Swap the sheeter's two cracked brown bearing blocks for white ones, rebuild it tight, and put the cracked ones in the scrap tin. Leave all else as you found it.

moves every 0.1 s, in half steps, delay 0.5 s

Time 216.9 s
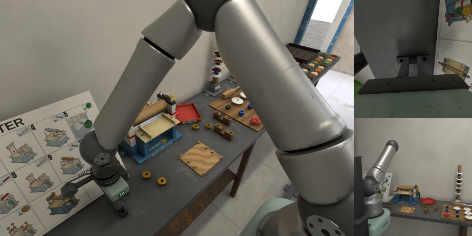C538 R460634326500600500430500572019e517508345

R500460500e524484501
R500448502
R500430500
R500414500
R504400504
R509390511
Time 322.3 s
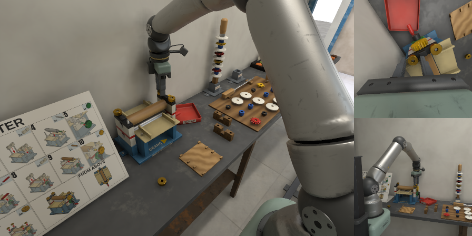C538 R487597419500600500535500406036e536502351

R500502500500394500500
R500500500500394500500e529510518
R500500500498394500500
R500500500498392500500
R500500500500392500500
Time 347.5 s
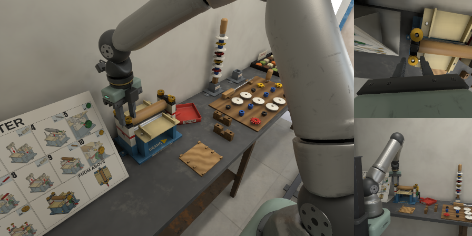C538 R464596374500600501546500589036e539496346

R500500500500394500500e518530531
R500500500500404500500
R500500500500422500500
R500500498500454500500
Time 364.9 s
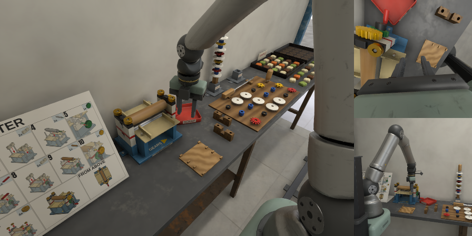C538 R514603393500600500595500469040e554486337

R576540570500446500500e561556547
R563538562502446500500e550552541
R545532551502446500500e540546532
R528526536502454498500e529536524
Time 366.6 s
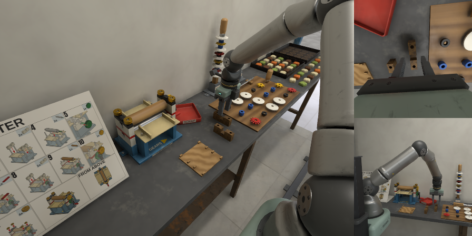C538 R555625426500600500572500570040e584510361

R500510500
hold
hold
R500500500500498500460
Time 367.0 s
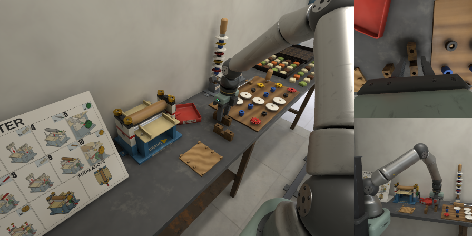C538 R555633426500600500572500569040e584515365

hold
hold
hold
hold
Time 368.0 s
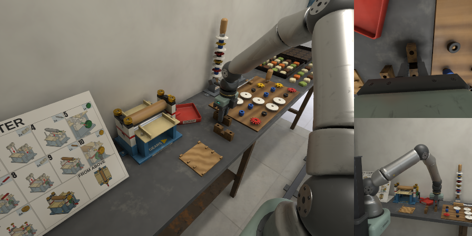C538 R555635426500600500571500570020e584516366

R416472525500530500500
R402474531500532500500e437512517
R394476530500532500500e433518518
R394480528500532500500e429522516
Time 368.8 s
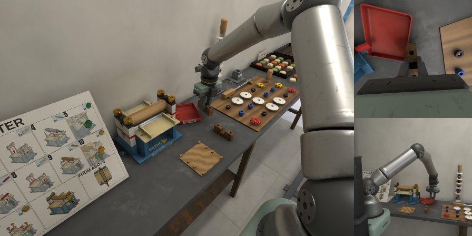C538 R532624432500600500588500547020e570514367

R490518503
R500518500
R502512500
R502506500
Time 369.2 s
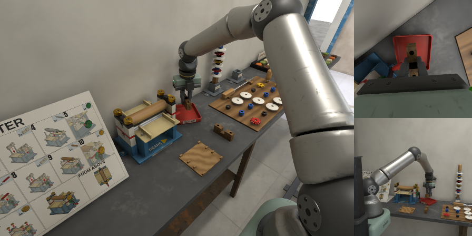C538 R510621438500600500597500526020e553521370

hold
hold
R500512500
R502526498
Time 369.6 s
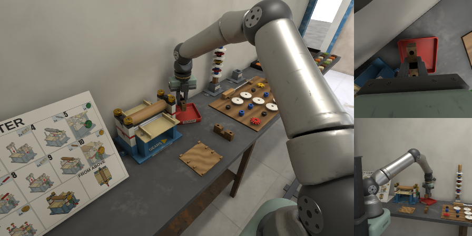C538 R509624438500600500597500524020e552523371

R504534496
R504536496500498500500
R500530498
R500520500
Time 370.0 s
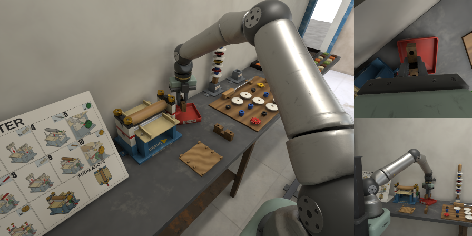C538 R509625438500600500597500524020e552523371

R500510500
R500506500
R500502500
hold
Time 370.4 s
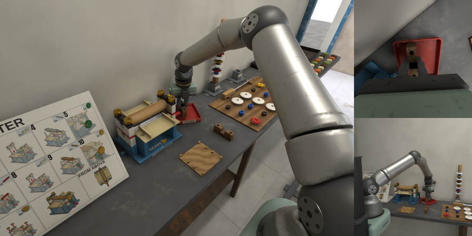C538 R510633438500600500597500525020e551527373

hold
R500502500500500500510
hold
hold
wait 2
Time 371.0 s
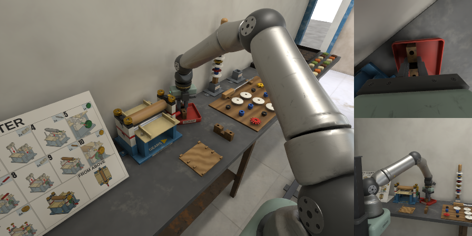C538 R510634438500600500597500525020e551528373

hold
R500486500
R500470500
R500448500
R504434496500500500510
R525436477500494500500e531448474
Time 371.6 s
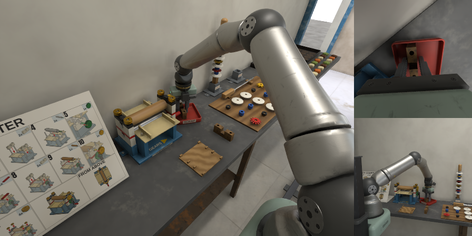C538 R510635438500600500597500525030e551528373

R550448457500486500500
R571472442500480500500
R578494432498476500500
R582508428498476500500
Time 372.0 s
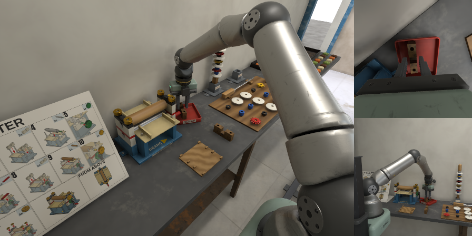C538 R510624438500600500597500525040e552521370

R582514428500476500500
R580518430500474500500e556468467
R576520436498474500500e554478471
R565518445498474500500e541484474
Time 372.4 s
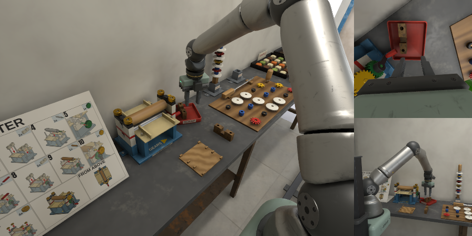C538 R522617428500600501593500536040e561511364

R548516457498476500500e533488480
R536512470500480500500e525494487
R523508481500484500500
R511502491
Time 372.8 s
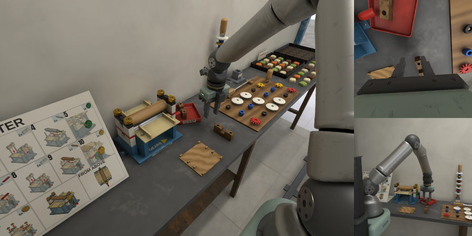C538 R541621412500600500584500554040e573501356

hold
hold
R498510500500498500500
R500520500
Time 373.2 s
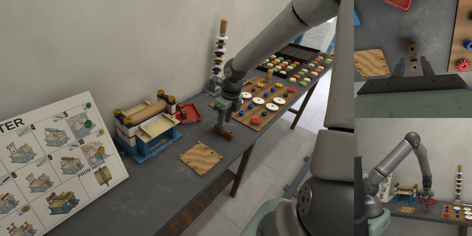C538 R551624404500600500574500567040e581498351

R500534500
R500542500
R500538500
R500528500
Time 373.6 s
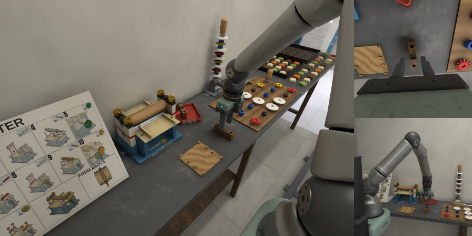C538 R552624403500600500572500569040e582498350

R500518500
R500508502
hold
R500502500
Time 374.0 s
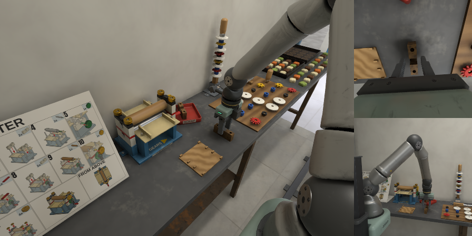C538 R552632403500600500572500570040e581502354

R500502498500500498461
hold
hold
hold
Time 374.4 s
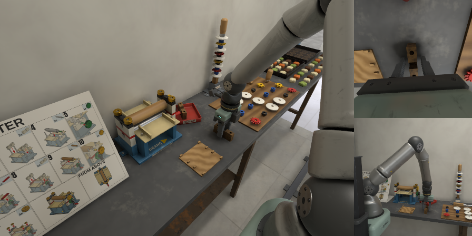C538 R552635403500600500572500570040e581504357

hold
hold
R500490500
R498480502500502500500
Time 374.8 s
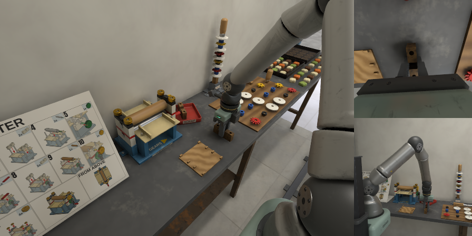C538 R552635403501600500572500570019e580504357

R489472513500508500500
R476468529500514500500
R459470546500518500500
R445472561500522500500e475518521
R434476570500526500500
R432478576500526500500
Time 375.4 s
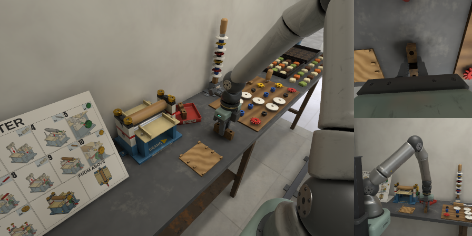C538 R551633403501600500572499569020e580503356

R432482576500526500500
R434488574500526500500
R444496563502524500500
R457504550502524500500
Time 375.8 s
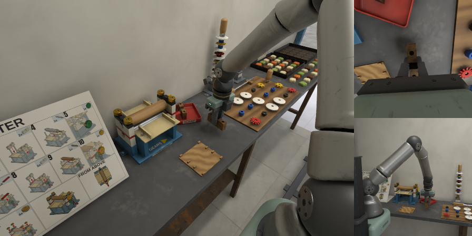C538 R543627413501600500581500559020e576504358

R470508532502522502500
R483512519500516500500
R494508508500508500500
hold
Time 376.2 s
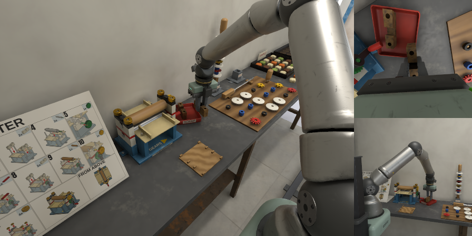C538 R526622431501600499592500539020e562515367

hold
hold
R500512502
R500526504
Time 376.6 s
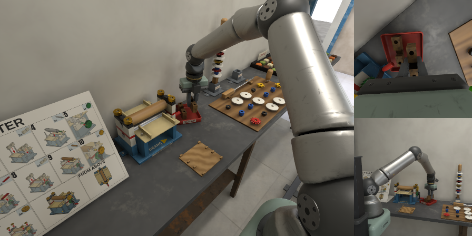C538 R520624437500600499597500526020e558519370

R500536504
R500536504e503522512
R500528502502500500500
R500518500
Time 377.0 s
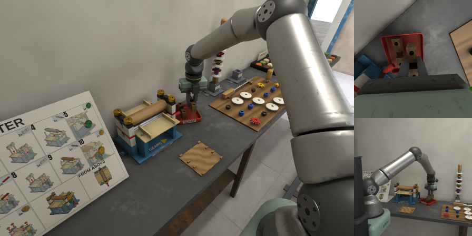C538 R520625437500600500597500525020e558519370

R500512498
hold
R500502500
hold
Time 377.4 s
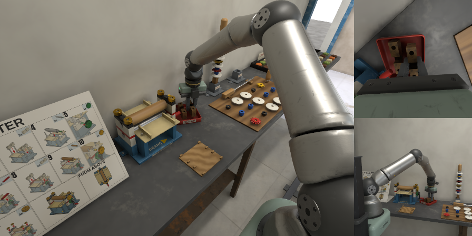C538 R520632438500600499597500525020e558524372

hold
R500502500500500500510
hold
hold
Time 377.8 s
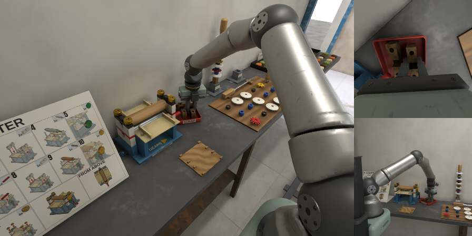C538 R520634438500600500597500525020e558525373

hold
hold
hold
R500486500
R500470500
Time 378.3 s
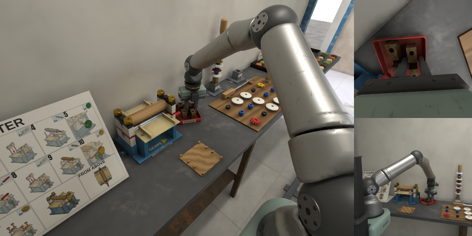C538 R520635438500600500597500525030e558526373

R500450500
R500434500
R500408500
R500392496500498500540
R502390472500492500540e518436457
R505400446500484500540
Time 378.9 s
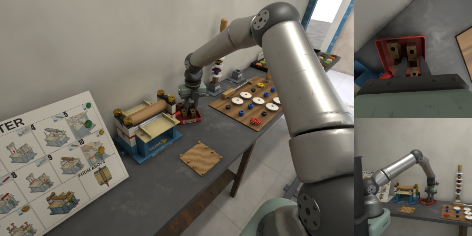C538 R520631438500600500597500525030e558524372

R510412422500476500540
R509426406498470500532
R509438400498468500500
R509446402498468500500
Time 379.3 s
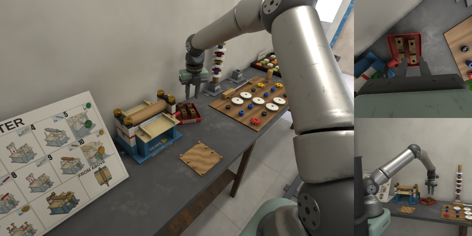C538 R520609437500600500597500526053e560510364

R509456412498468500500
R508468430500470500500
R505480450498474500500
R502488468498480500500
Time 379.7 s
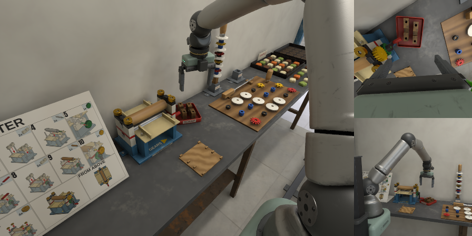C538 R522592422500600501591500541110e565496351

R501494486498488500500
R500498496
R500502500500500500500
hold
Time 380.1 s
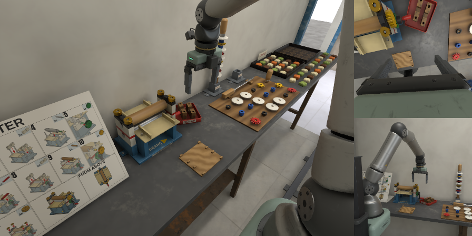C538 R524581401500600501577499564110e568482332

hold
hold
hold
hold
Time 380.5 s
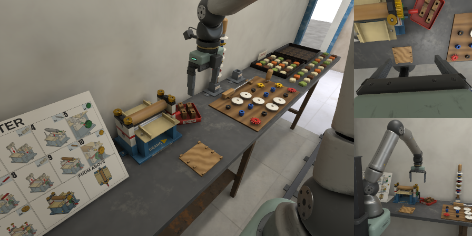C538 R525580398500600500572500570110e568482330

hold
hold
hold
hold
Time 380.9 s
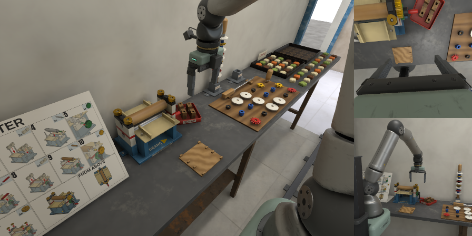C538 R525580398500600500572500569110e568482330

hold
hold
hold
hold
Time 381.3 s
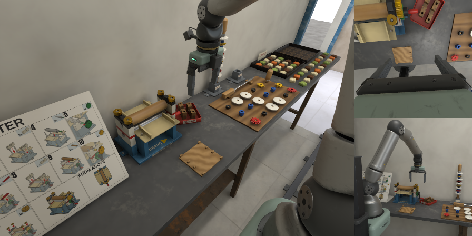C538 R525580398500600500572500569110e568482330

done
